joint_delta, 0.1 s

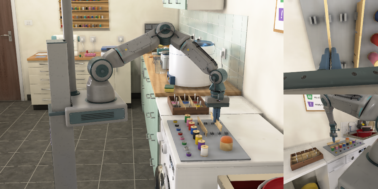R joints -2 60 -42 85 46 53 49, 598 -241 57, 0 0 -100, -97 24 0, 3. Torso joints 604. Base. Camera -198 -1643 624, 27 93 -27, 96 -28 0

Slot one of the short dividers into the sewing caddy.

R472458480515476527505497 B500500500
